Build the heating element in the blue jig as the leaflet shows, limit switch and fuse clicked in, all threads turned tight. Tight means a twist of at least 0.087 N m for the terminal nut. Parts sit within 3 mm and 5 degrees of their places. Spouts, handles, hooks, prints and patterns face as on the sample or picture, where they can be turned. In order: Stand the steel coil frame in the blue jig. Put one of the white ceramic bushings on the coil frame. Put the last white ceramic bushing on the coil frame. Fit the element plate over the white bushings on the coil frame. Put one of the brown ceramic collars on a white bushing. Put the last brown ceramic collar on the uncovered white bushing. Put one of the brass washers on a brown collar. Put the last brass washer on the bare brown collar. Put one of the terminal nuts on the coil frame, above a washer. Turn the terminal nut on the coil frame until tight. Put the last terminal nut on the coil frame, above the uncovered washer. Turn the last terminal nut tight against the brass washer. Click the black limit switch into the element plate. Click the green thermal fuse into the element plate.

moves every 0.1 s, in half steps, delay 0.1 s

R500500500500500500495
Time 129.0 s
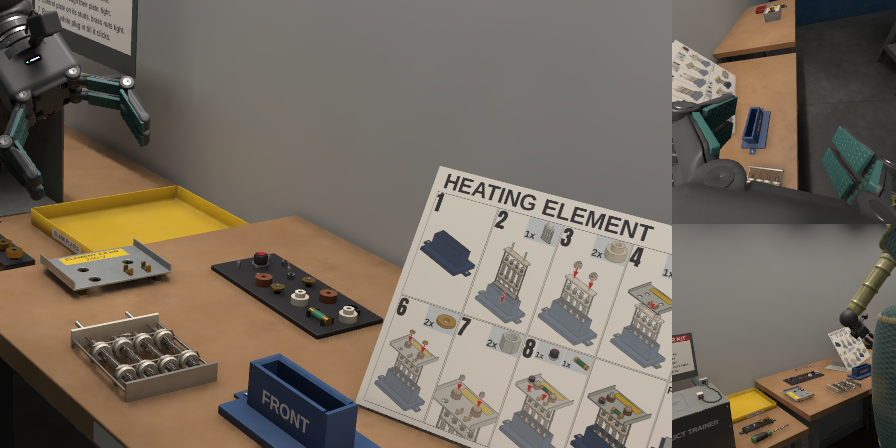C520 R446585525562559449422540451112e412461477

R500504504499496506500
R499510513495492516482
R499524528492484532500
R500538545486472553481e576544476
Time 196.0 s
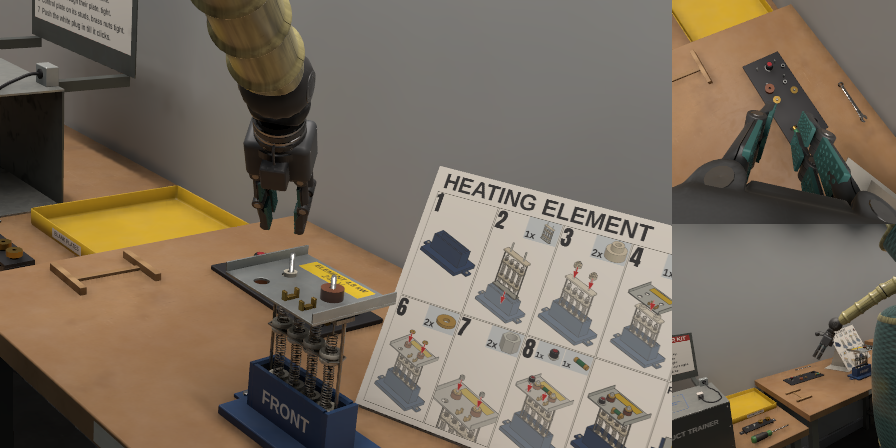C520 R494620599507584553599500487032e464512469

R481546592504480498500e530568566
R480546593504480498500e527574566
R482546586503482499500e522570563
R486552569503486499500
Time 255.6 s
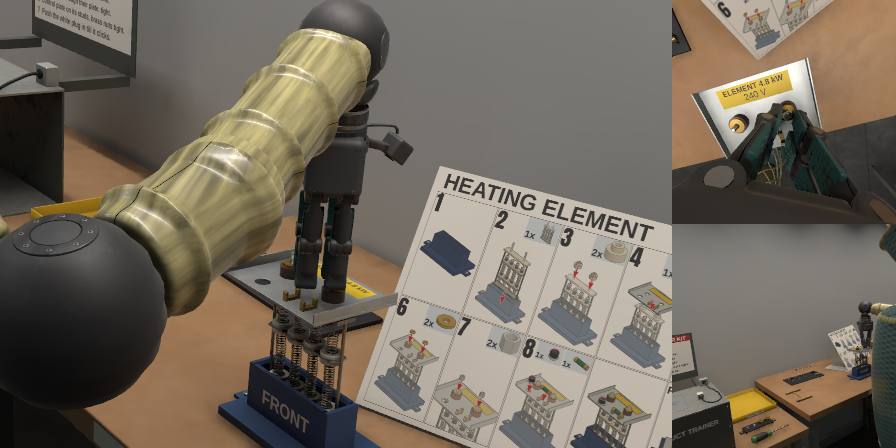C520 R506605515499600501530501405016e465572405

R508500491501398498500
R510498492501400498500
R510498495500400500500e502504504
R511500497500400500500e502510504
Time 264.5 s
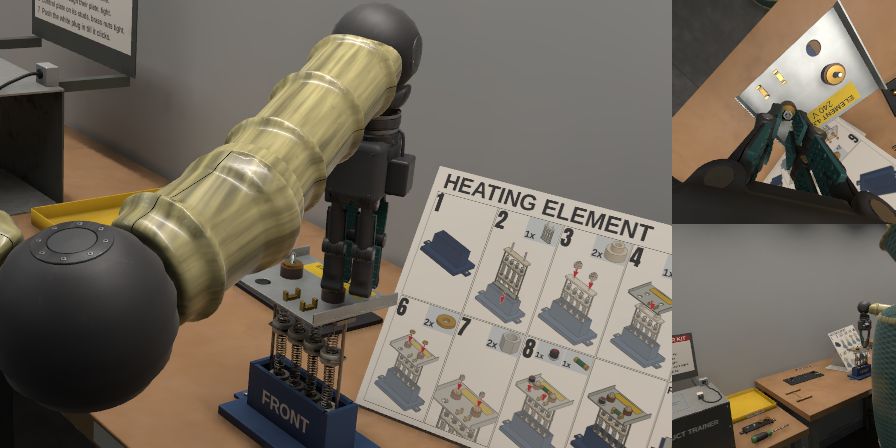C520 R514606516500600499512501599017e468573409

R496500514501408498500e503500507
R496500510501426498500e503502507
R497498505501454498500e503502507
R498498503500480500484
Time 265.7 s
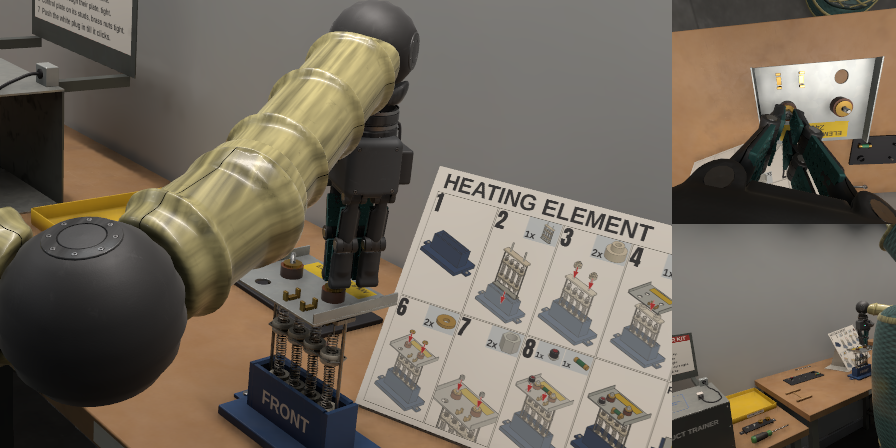C520 R514606518501600499475501597009e468573410

R498500487499600502500e497504493
R496500488499602502500e494500487
R493500489500600500500e495498490
R490498489499600502500e495498490
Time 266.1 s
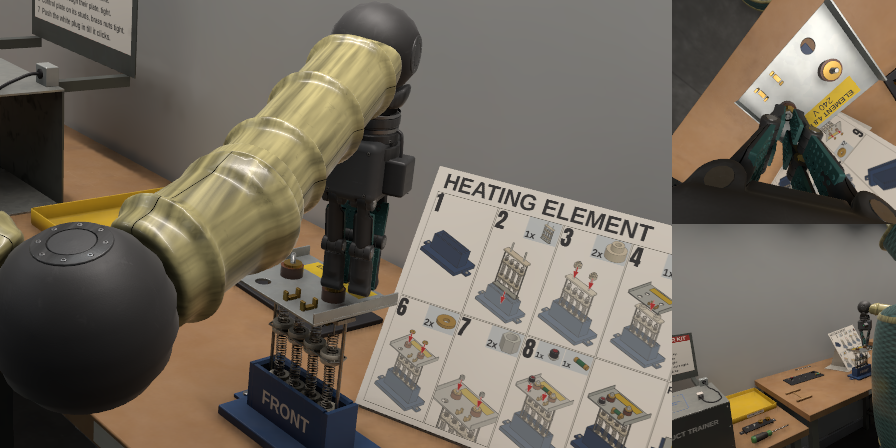C520 R513606514500600499555500583009e467573407

R489498491499600502500e497500493
R488498493499600502500e495502490
R486498496499600502500
R485498498499602502500
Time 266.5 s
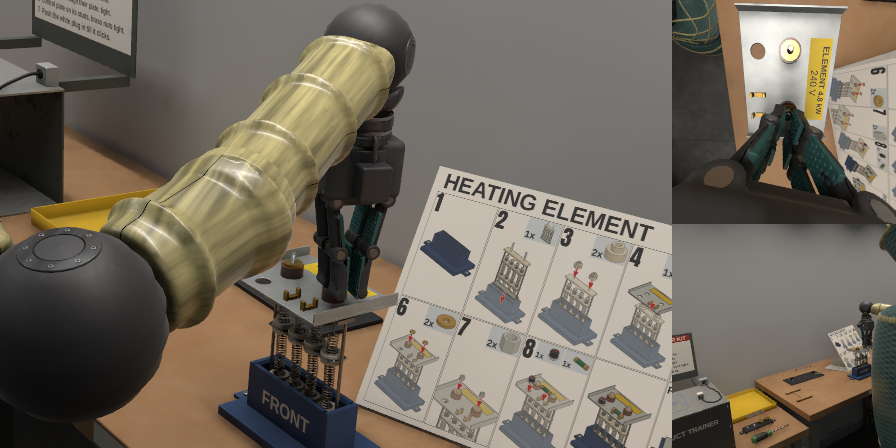C520 R511606513499600500597501523009e466573405

R486498500499602502500
R485498502499600502500
R485498505499600502500e500504500
R488498509499600502500e502508504
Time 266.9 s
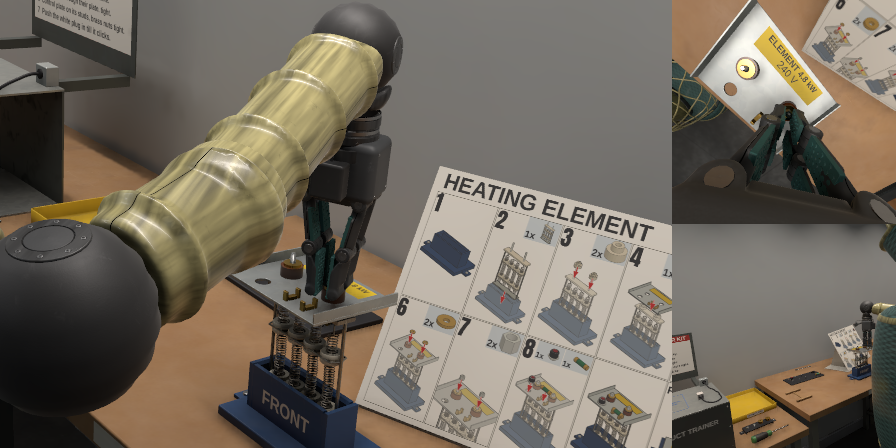C520 R508606513499600500586501449009e465572404

R491498511499600502500e502502504
R491498511500600500500e503496507
R492500514500600500500e503498507
R494500513500602500500e503496507
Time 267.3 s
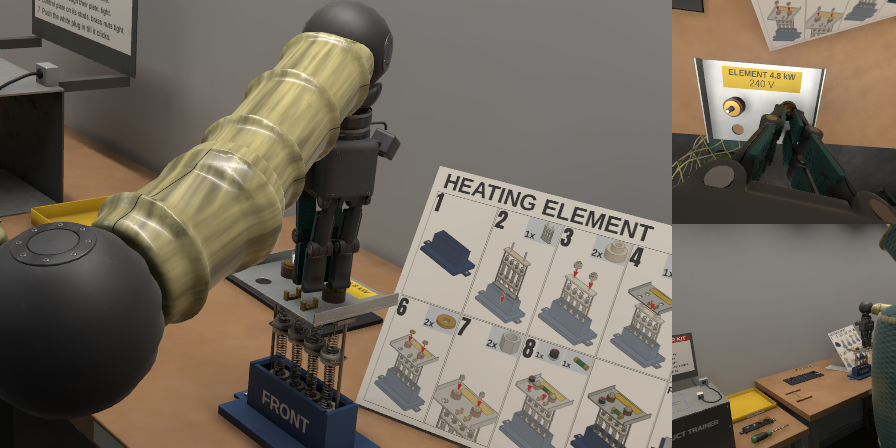C520 R506606515500600501528501404009e465572405

R499498513499600502500e505500510
R500498514499600502500
R503500514499600502500
R506500513500600500500
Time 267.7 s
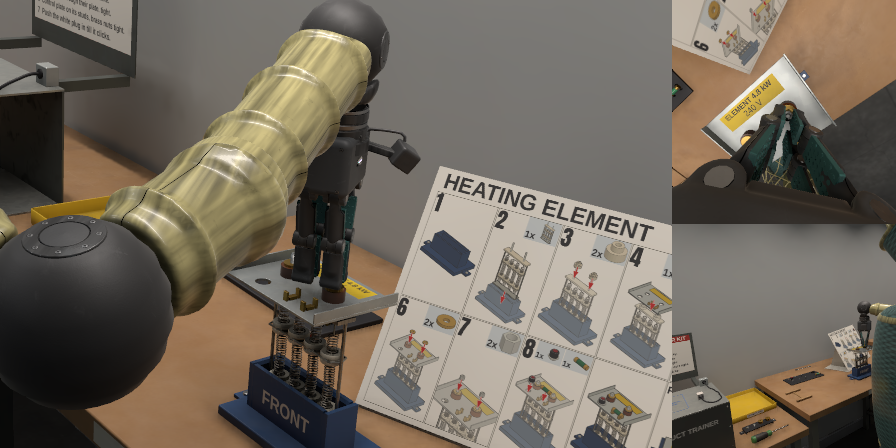C520 R506606518500600501454501411009e467571407

R507500511500600500500e506500513
R511500509500602500500e505506510
R512500507500604500500e506500513
R511500505499594502500e503494507
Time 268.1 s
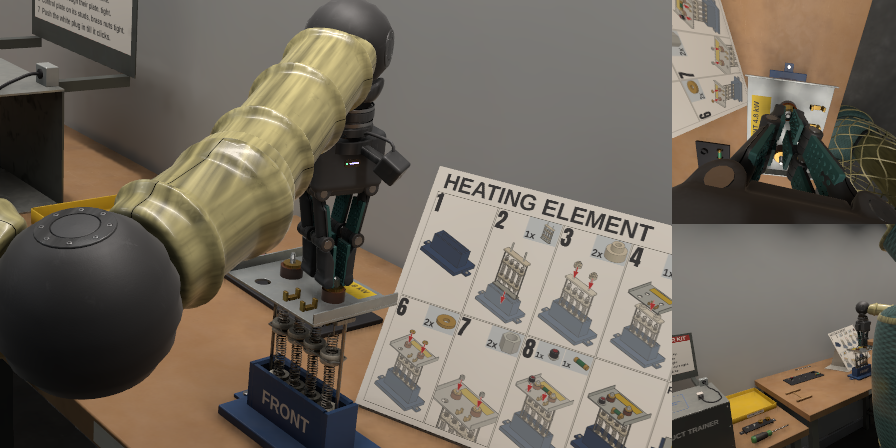C520 R508606520501600501405501468009e468571410

R508500503500576500500e503498507
R506500501500550500500
R502500501500522500500
hold
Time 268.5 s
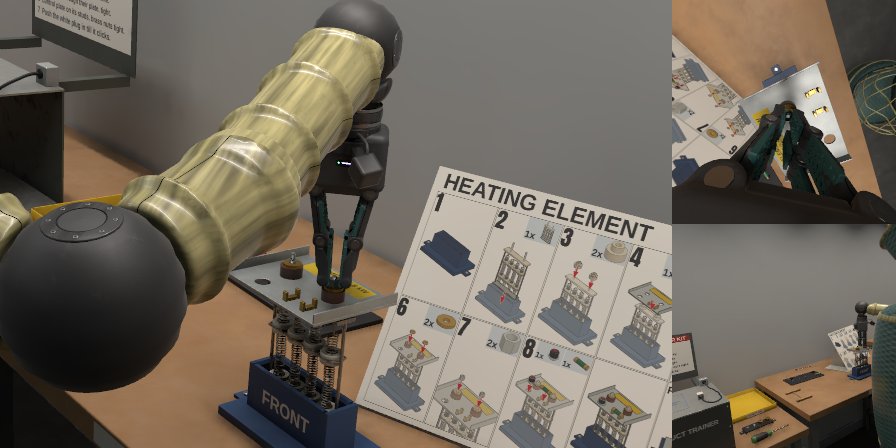C520 R510606521501600500400501507009e468571410

hold
R499500502500500500510
R499500502500500500507
hold
hold
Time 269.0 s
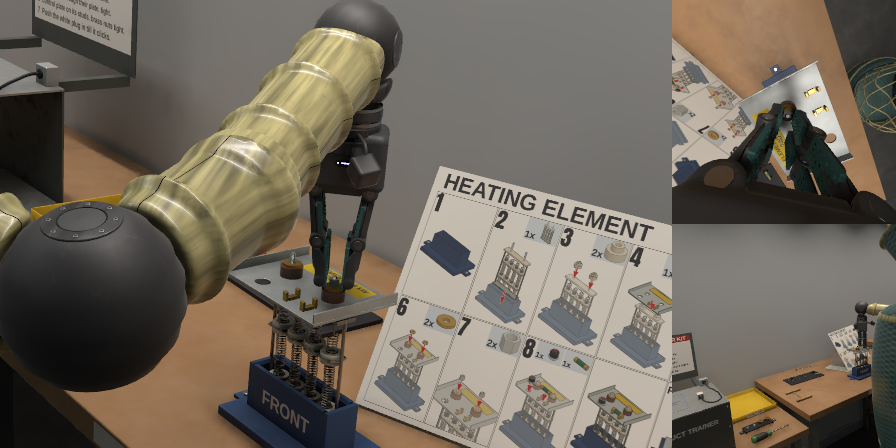C520 R510606521501600501400501507016e468571410

R498498499500496500500
R496498500500474500500
R493498500500450500500
R488498500500424500500
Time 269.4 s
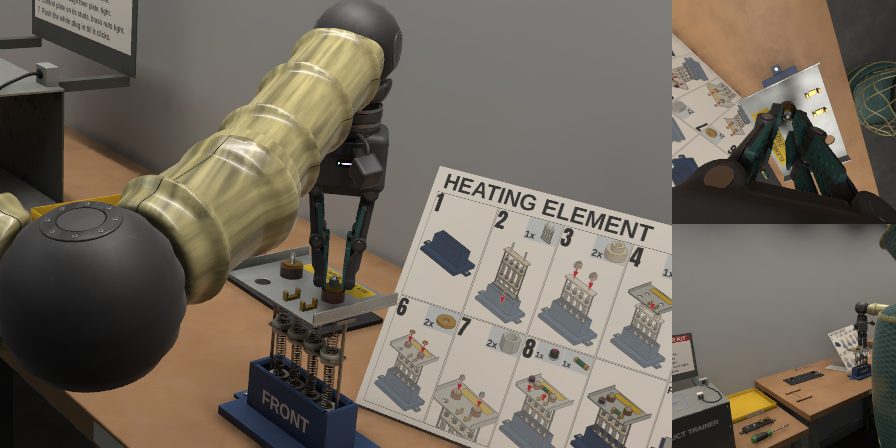C520 R509606521501600501400501494016e468570410

R486498496501406498500e497508493
R485500493501400498500
R489500491500398500500
R492498490500398500500e494502487
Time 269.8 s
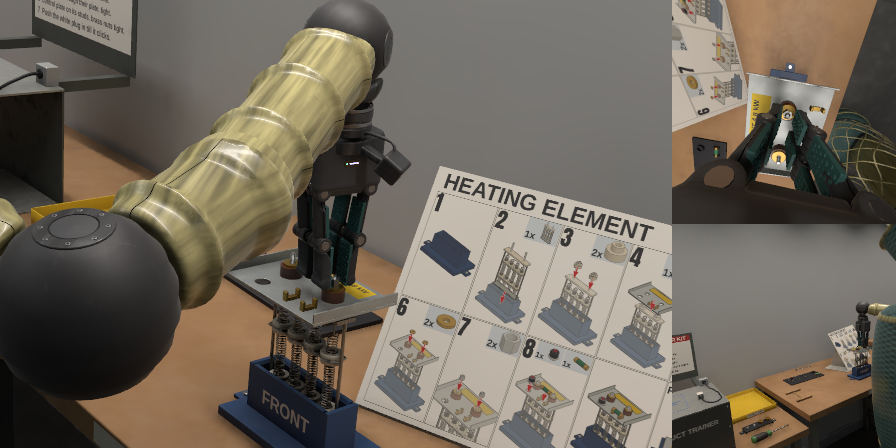C520 R507606519500600501427501431017e467571408

R492498490501400498500e495504490
R494500487501400498500e495504490
R498498487500400500500e494504487
R501500487500400500500e497506493
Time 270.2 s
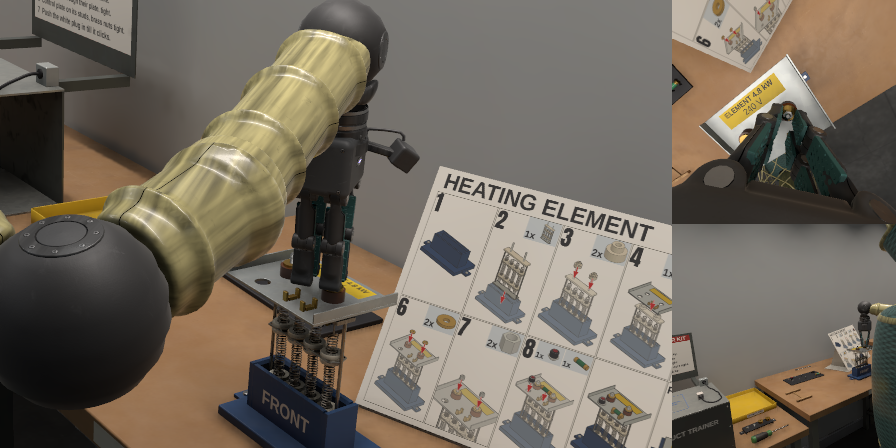C520 R506606517500600501495501400017e466572405

R503500488500400500500
R505500489501400498500
R506500490501400498500e498502496
R510498492500400500500e500504500
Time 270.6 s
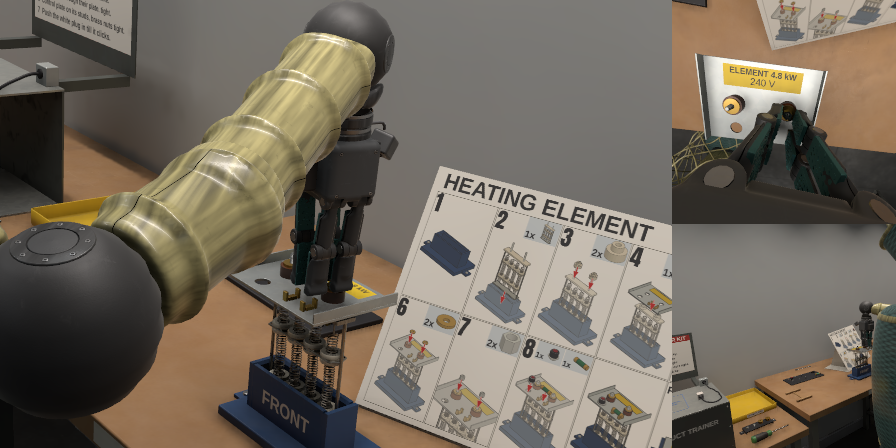C520 R507606514499600501565501424016e465572404

R512500496500400500500e502506504
R513498498501400498500e502504504
R513500498501400498500e503502507
R512500500501400498500e503498507
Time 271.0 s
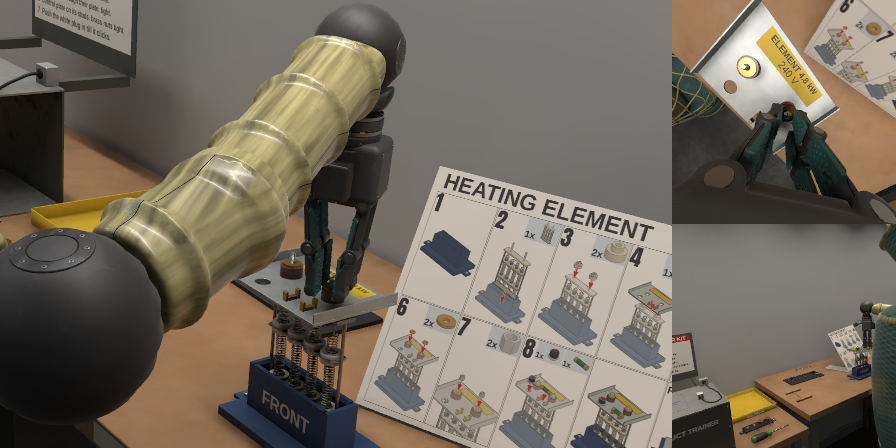C520 R510606513499600500599501489016e465573405

R511500505501398498500e505500510
R512498507501398498500e505504510
R511498509499400497500
R508500510499400497500
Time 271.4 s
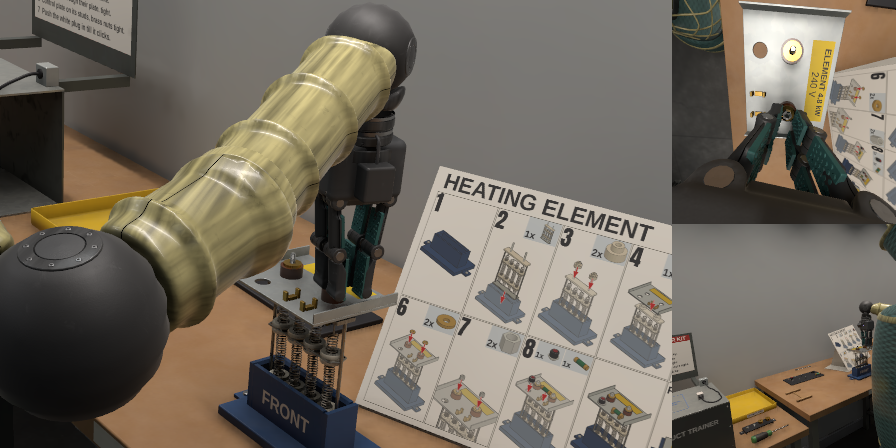C520 R512606513499600500579501561017e466573407

R506498513500400500500
R503500514500400500500e508506514
R502500515501398498500e506510513
R499500513501398498500e506502513
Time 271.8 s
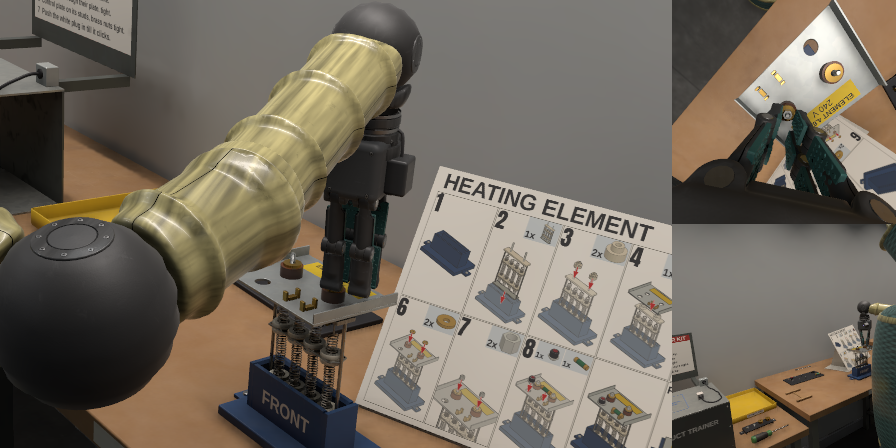C520 R514606516500600499525501597017e467573409

R497498512501414498500e503502507
R496498510500434500500
R497500505500462500500
R498498503500486500484
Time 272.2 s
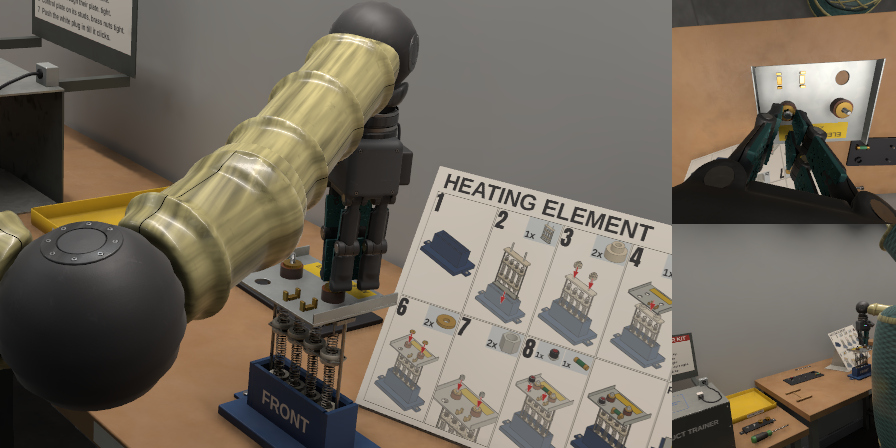C520 R513606518500600499458501591017e468574411

hold
hold
hold
R499498502500504500500
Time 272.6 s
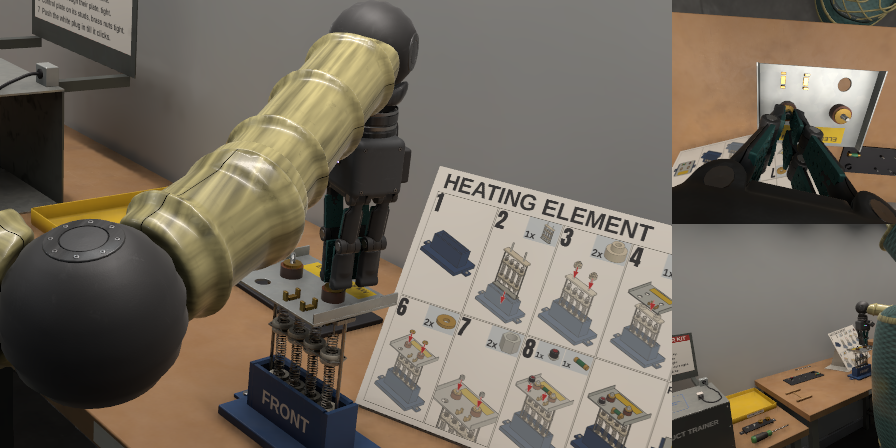C520 R513606518500600499456501590009e468574411

R501498498500522500500
R500498496500546500500
R501498491500572500500
R498498487500592500500e496504491
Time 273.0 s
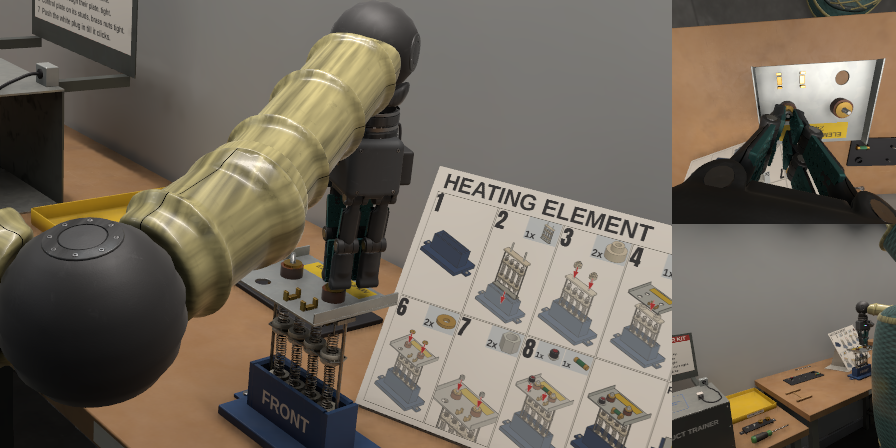C520 R514606518500600499479501598009e468573410

R497498486499602502500e495506490
R497498486499604502500e494500487
R493498489499602502500e495498490
R490498489497602501500e495496490
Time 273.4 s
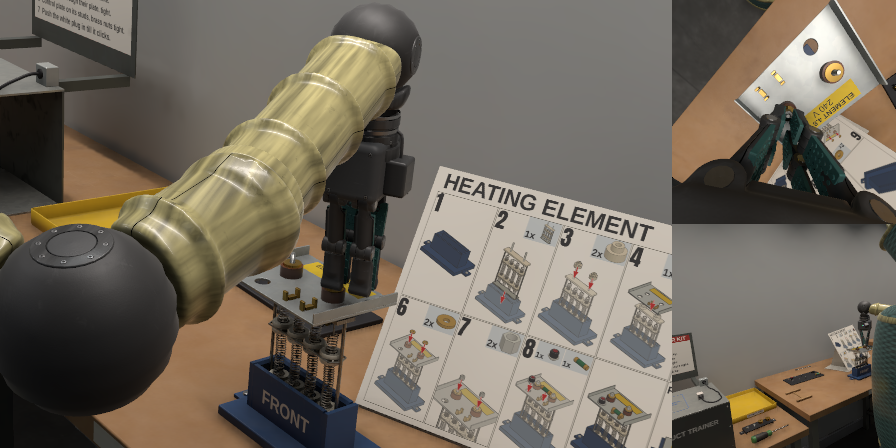C520 R513606515500600500544501590009e467574408

R488498493499600502500e495496490
R487498494499600502500e494500487
R486498496499598502500e495498490
R485498498499598502500e497502493
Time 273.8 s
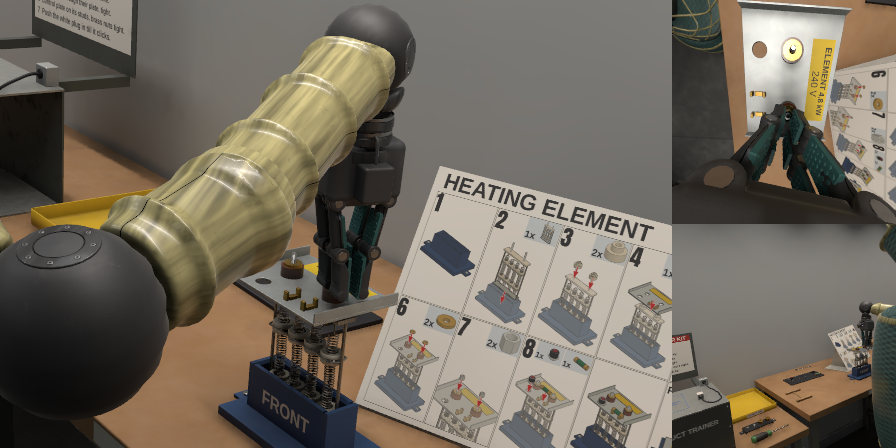C520 R511606513499600499597501526009e465573405

R486498500499600502500
R486498503499600502500
R487498506500600500500
R488498509500598500500e500502500
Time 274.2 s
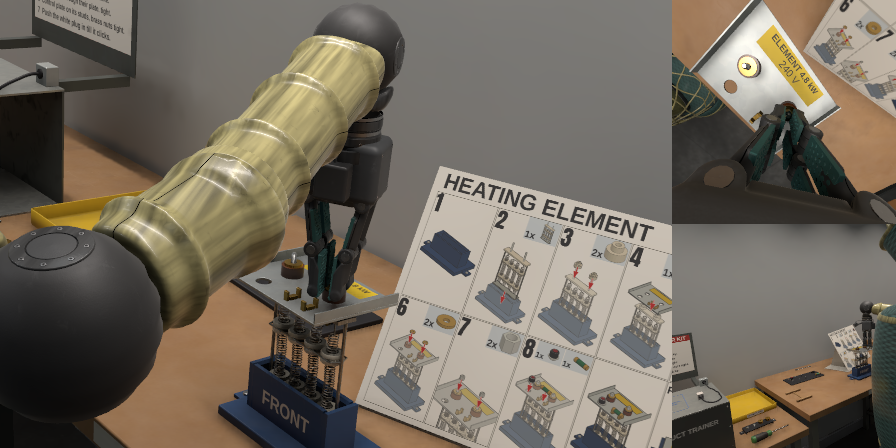C520 R508606513499600500589501454009e465572404

R489498510499600502500e502506504
R491498511499600502500e502500504
R494498513500600500500e503494507
R496498514500598500500e502498504
